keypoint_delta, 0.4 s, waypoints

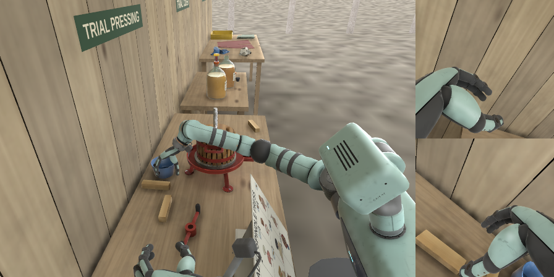R -174 654 901, -1 97 -23, -100 0 4, 65, tips 13 0 105, 20 78 105, 5 78 105. L -77 376 302, -23 29 93, 97 0 24, 34, tips 13 -15 105, 20 -62 105, 6 -63 105. Base. Camera 816, -1 48 87, 100 2 0

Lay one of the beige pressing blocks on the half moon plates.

R487583484493500503502500507t500500500i500500500m500500500 L500500500500500500500500500t500500500i500500500m500500500 B500500500
